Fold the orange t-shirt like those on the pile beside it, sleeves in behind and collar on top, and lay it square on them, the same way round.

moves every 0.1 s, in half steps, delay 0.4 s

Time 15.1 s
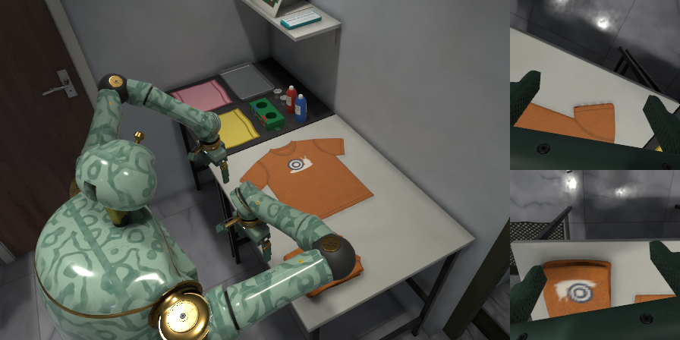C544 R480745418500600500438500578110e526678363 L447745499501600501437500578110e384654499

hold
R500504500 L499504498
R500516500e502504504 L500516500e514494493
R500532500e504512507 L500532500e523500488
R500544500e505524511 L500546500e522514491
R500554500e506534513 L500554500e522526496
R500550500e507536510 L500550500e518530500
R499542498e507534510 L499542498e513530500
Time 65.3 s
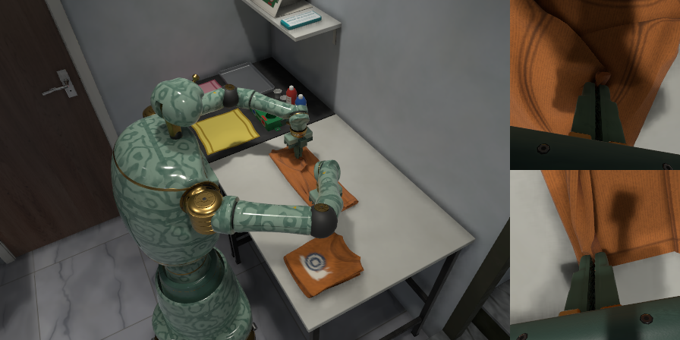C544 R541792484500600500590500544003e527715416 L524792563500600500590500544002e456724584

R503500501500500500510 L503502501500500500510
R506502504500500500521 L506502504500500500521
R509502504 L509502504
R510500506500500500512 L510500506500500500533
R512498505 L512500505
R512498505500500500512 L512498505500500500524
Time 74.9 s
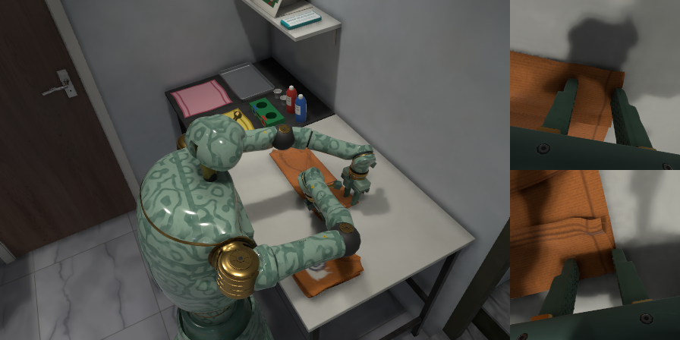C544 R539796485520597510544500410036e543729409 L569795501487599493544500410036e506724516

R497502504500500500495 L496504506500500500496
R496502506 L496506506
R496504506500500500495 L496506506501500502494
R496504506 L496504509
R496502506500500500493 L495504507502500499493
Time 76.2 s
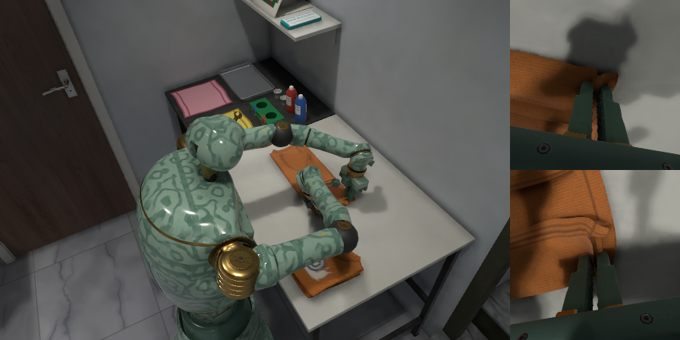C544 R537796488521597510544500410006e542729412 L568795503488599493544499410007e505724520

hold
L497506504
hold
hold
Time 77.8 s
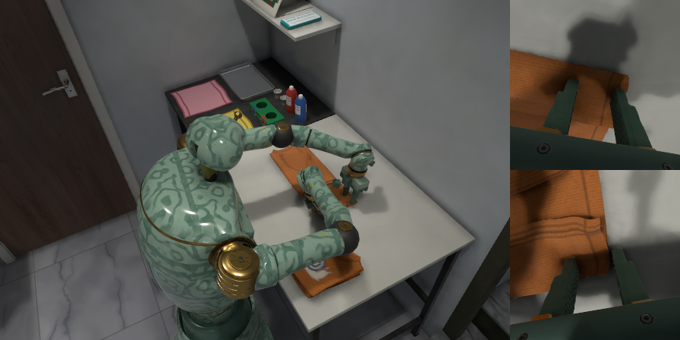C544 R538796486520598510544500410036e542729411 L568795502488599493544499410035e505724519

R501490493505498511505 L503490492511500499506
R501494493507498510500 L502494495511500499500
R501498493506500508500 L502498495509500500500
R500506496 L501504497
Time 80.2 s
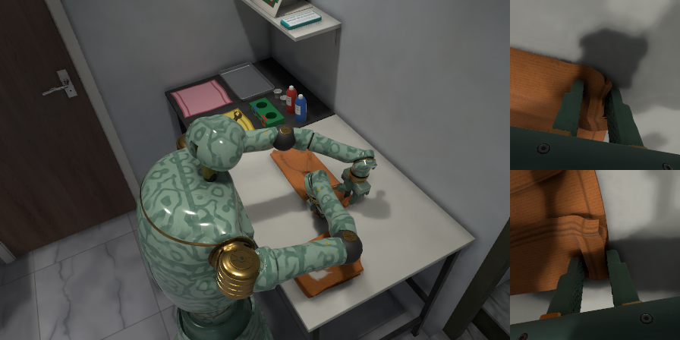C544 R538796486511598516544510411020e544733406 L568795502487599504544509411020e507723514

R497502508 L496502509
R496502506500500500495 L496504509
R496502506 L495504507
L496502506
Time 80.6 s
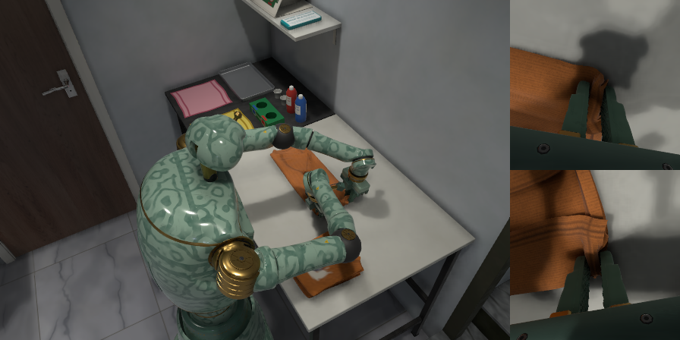C544 R537796487511598516544510411008e543732407 L568795503488599504544509411007e506723516

hold
hold
hold
R498494501 L499496503
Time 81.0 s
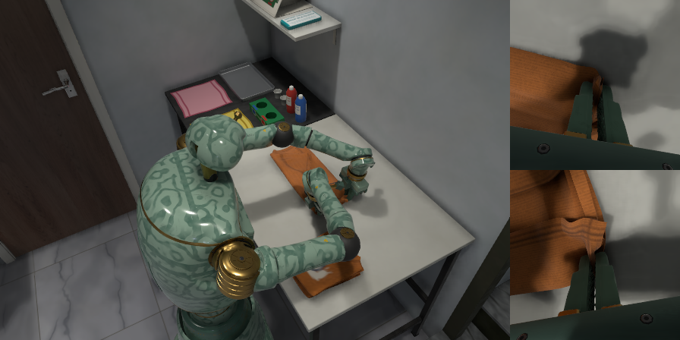C544 R537796488511598516544510411004e543732408 L567795504488599504544509411007e506723518

R497486504 L499486503
R498476505 L498476505
R496468504 L496468504
R495462507 L495462507
R492460511 L495458512
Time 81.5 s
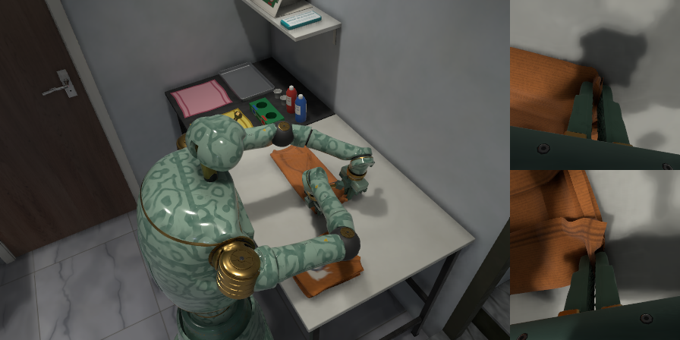C544 R537795489511598516544510411004e543732408 L567795505487599504544509411007e506722518

R491458513 L494458514
R490456516 L493458517
R491458518 L491460518
R490462516 L490462521
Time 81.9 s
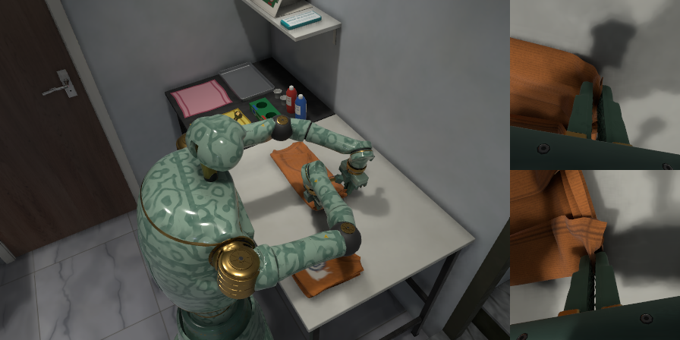C544 R536788490511598516544510411004e543728410 L566788506488599504544509411007e505718521

R490466516 L491466518
R490472516 L492472515
R493480513 L495478512
R495488507 L496486509
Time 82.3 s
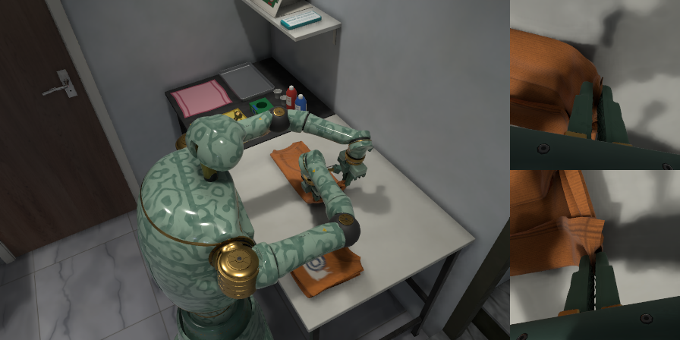C544 R534780494511598516544509411004e543723413 L565779510488599504544509411007e503712526

R497494504
hold
hold
hold
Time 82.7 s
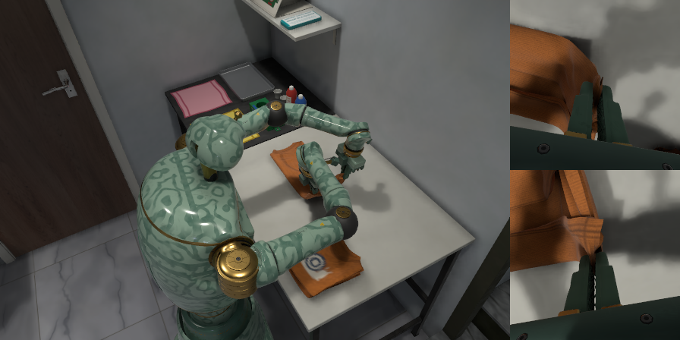C544 R532774497511598516544509411004e541719416 L564774513488599504544509411007e501708529

hold
hold
R498500496 L501498497
hold
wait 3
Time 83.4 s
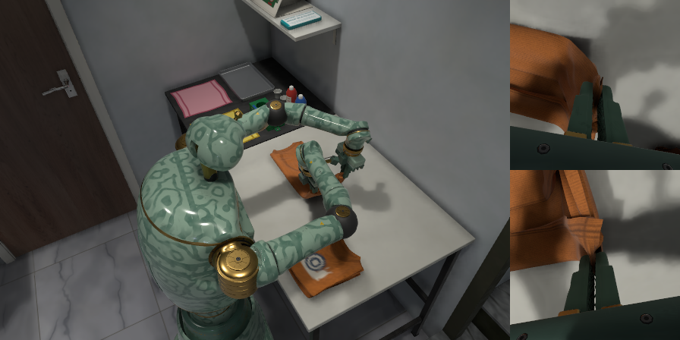C544 R532774497511598516544510411004e541719417 L563773513487599504544509411007e501708530

B500505500
B499514500
L497500504 B497523500
R497500504 B496532500
B496540500
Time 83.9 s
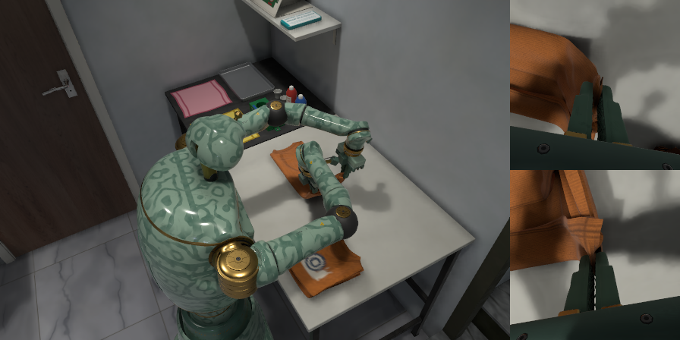C544 R532774497511598516544510411004e541719416 L564773513487599504544509411007e501708529

B495547500
B494551500
B494555500
B494555500
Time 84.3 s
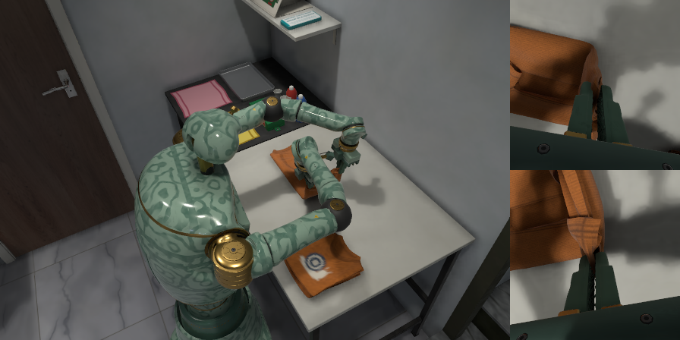C544 R528774505511598516544510411004e537719425 L559773522487599504544509411007e497708538

B494553500
B494551500
B495546500
B496538500
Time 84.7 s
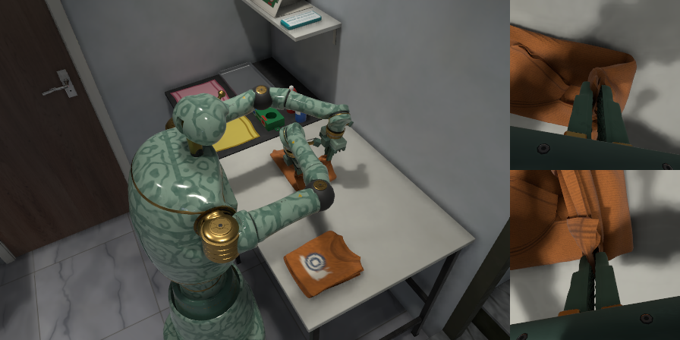C544 R519774525511598516544510411004e528719444 L550773541487599504544509411007e488708558

B497530500
B498521500
B499511500
hold
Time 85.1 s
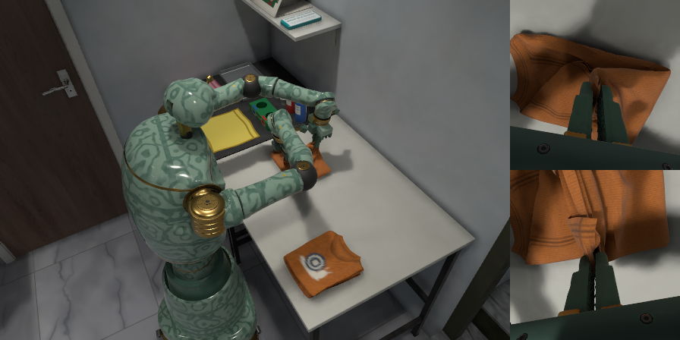C544 R509774545511598516544509411004e518719464 L540773561488599504544509411007e478708577

hold
hold
hold
hold
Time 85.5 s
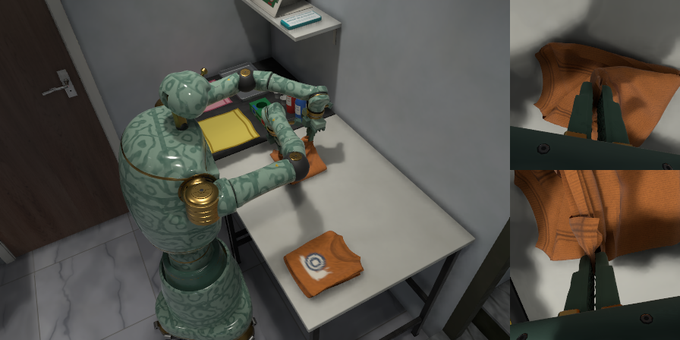C544 R505774553511598515544509411004e514719473 L536773570488599504544509411007e474708586

hold
hold
R496504504 L496504504
R492510511 L492510511
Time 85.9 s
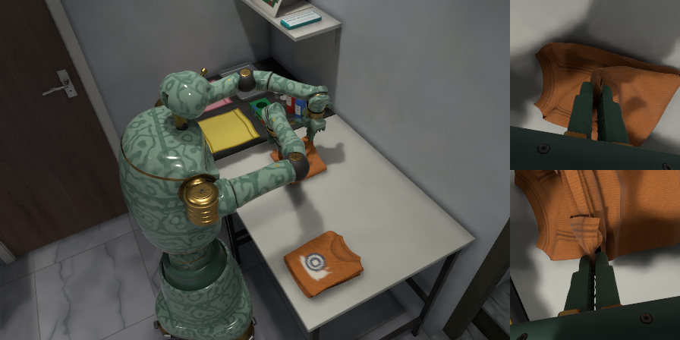C544 R505774553511598516544510411004e514719473 L536773570487599504544509411007e474708586

R490516516 L489516514
R491518518 L489518514
R491520518 L487520515
R488522517 L488522517
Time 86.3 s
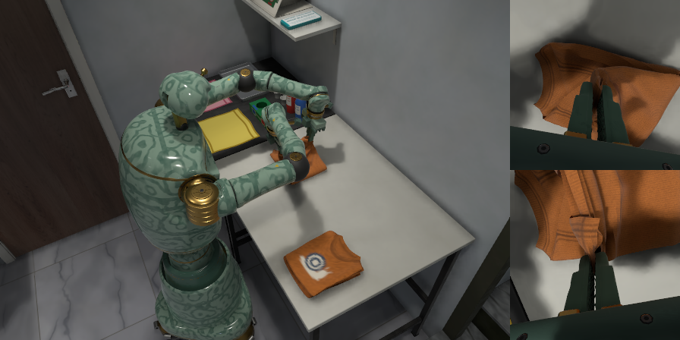C544 R505775553511598516544510411004e514719473 L536774570487599504544509411007e474708586

R488526517 L490526516
R490528516 L489526514
R494528514 L490528512
R493528513 L492528511
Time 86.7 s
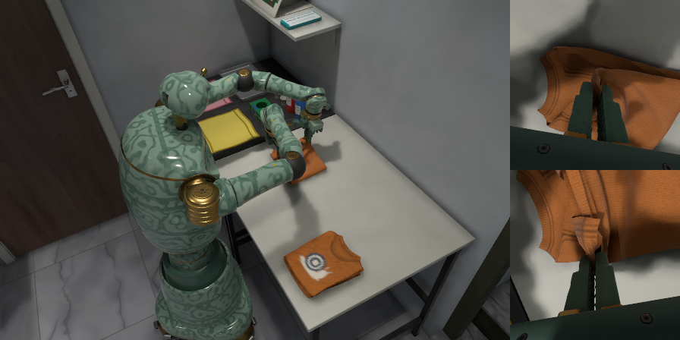C544 R503779557511598515544509411004e511721477 L534778573487599504544509411007e472710589

R492526511 L493526508
R493524508 L492524506
R495522507 L494520505
R496518506 L496516504
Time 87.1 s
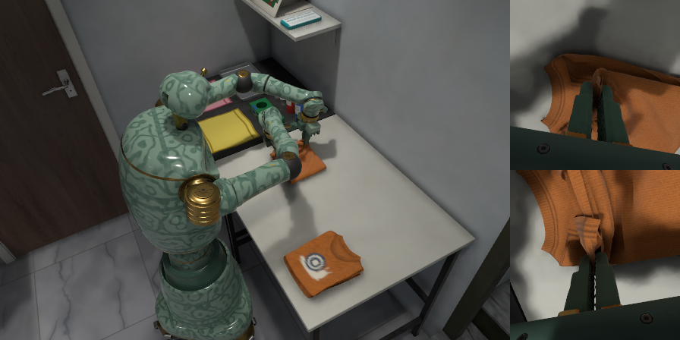C544 R501785561511598515544509411004e508725480 L532784576487599504544509411007e471713592

L498510501
R500502500
R499500498
R499500498
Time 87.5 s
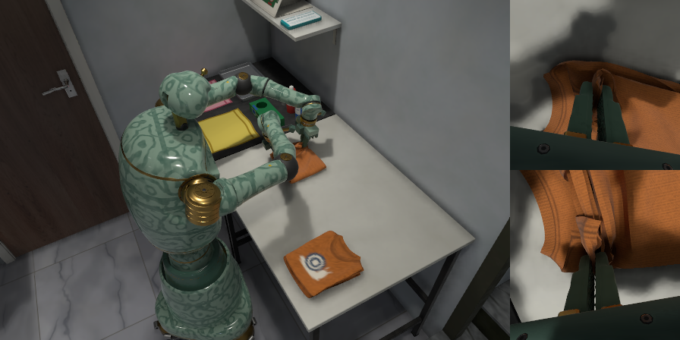C544 R500790563511598516544509411004e506728482 L531789578487599504544509411007e470716593

hold
hold
L498498501
R499498503
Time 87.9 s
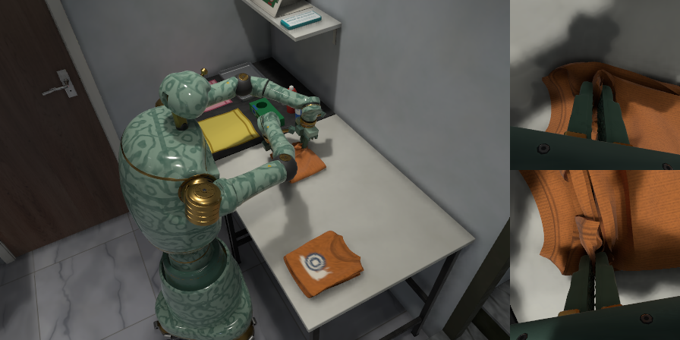C544 R500792563511598516544510411004e505729483 L531791578487599504544509411007e470717593

L499500503
L498500501
R499500498
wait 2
R499500498 B500501500
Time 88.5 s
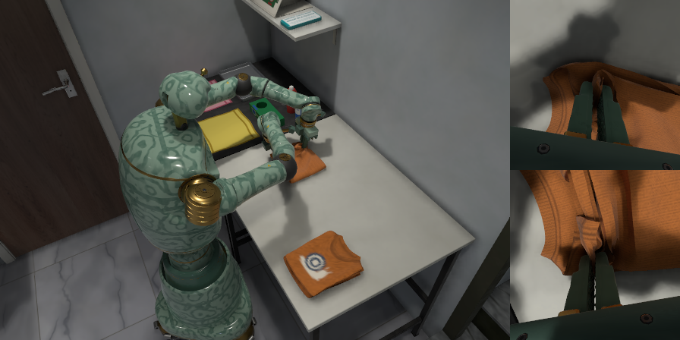C544 R500792563511598516544509411004e505729483 L531791578488599504544509411007e470717593

R502500495 L502498495 B500503500
R504500491 L504498491 B499505500
R507498487 L507500487 B498507500
R509498482 L509500482 B498509500
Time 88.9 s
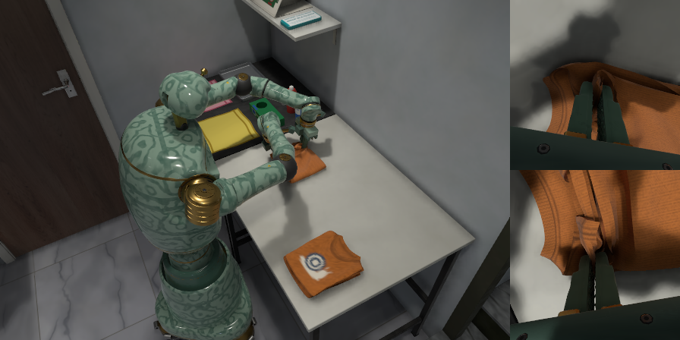C544 R500792563511598516544510411004e505729483 L530791578488599504544509411007e470717593

R510500479 L512498479 B498511500
R513500476 L513498476 B498513500
R512500474 L512500474 B498515500
R513500473 L513500473 B497515500
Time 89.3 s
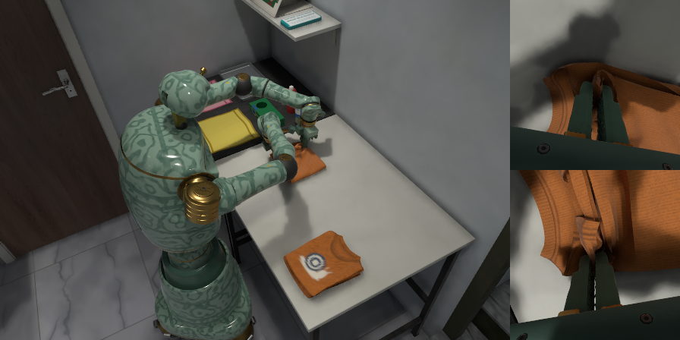C544 R500792563511598516544510411004e506729483 L530791578487599504544509411007e470717593

R513500473 L514498475 B497515500
R513498473 L513498473 B497515500
R514500475 L513500476 B498514500
R511500477 L511500477 B498513500
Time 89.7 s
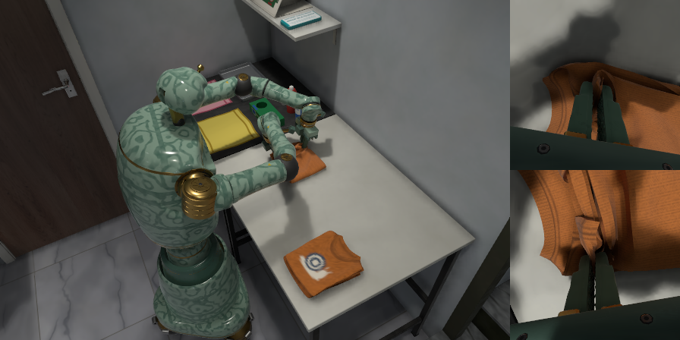C544 R500792563511598516544510411004e506729483 L530791578487599504544509411007e470718594

R510498479 L512500479 B498511500
R507498483 L507498483 B498509500
R505498488 L505498488 B499507500
R504500491 L504500494 B499505500
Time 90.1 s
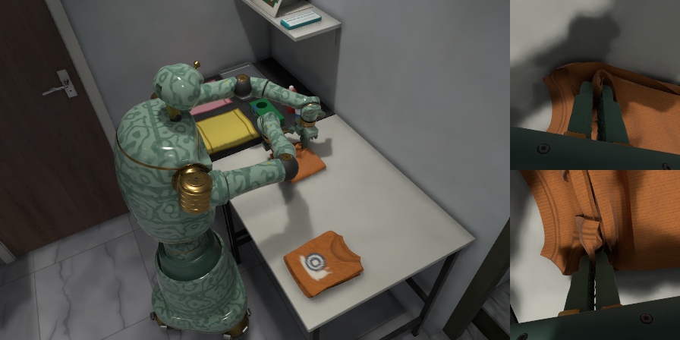C544 R500792563511598516544510411004e506729483 L530791579487599504544509411007e469719593

L503500496
hold
hold
hold
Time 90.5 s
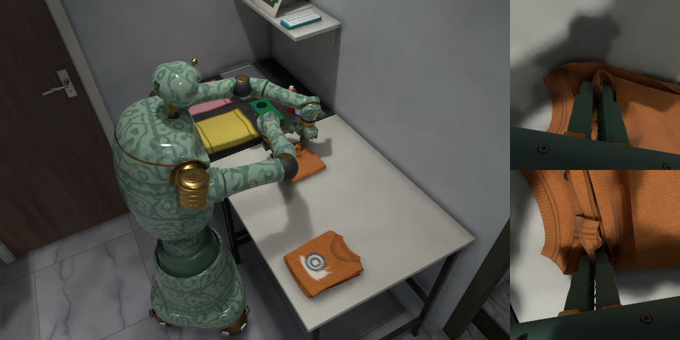C544 R500792563511598516544510411004e506729483 L530790578487599504544509411007e469719593

hold
R497498504503500501512 L497498504503500501509
R495496507505500502523 L495498507506500504520
R494496510506500504500 L494498510509500504500
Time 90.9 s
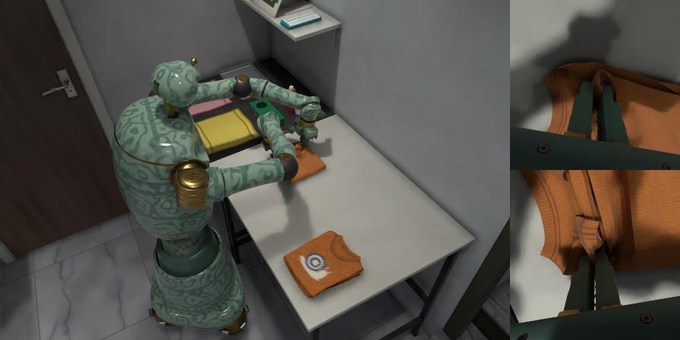C544 R500792563511598516544510411004e506729483 L530791578487599504544509411007e469719593

R494498510507500505511 L494498510509500504511
R494498510509500504500 L495496512508500503500
R495498512509500504510 L495496512508500503510
R495496512508500503500 L493496513509500504500
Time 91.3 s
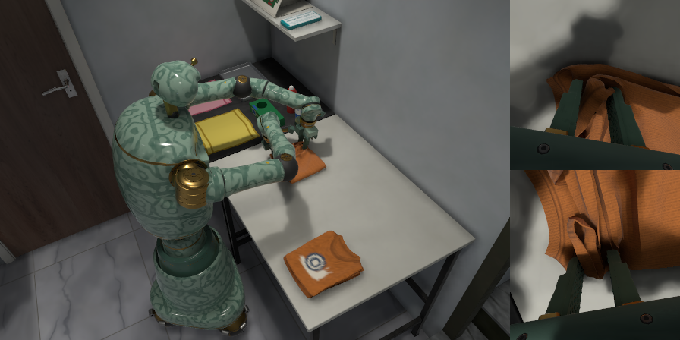C544 R499791564510598518544512411027e506729483 L530791580486599507544512411027e469719592

R494498510508500503500 L494496510507500505500
L496498504505500502500
R498498501503500501500
L498498501
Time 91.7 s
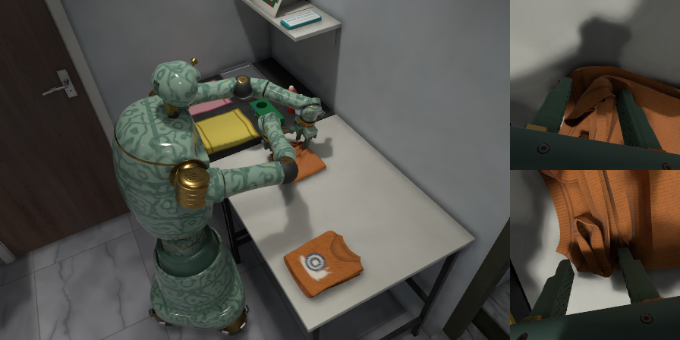C544 R498791567506597524543519412048e506731482 L529790582483598513544519412048e470718591

hold
hold
hold
R500500504502500499500 L496500502501500502500
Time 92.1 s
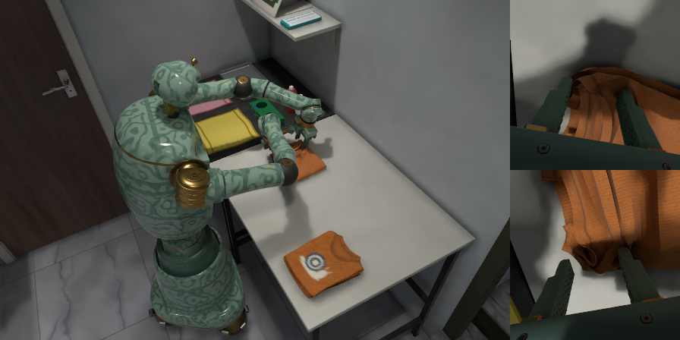C544 R497791568505596527543522413048e506733481 L528790583482597516543522413048e470718590

R500502509504500498500 L493500504503500505500
R497502513504502498500 L490502507501500506500
R495500516504502498500 L488502512
R492500520503500496500 L486500516499498503500
R491500522 L487498520
R491500522 L487500520
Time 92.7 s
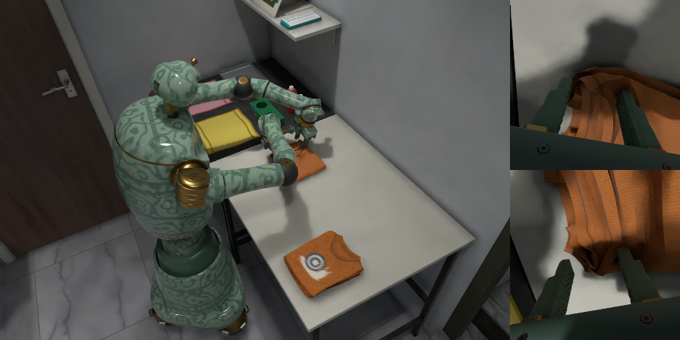C544 R498791569506596528543523413048e506733481 L527790584480597517543524413048e470718590

R488500521 L487500522
R488500521 L487500522
R487500522 L487500524
R488500521 L488500521
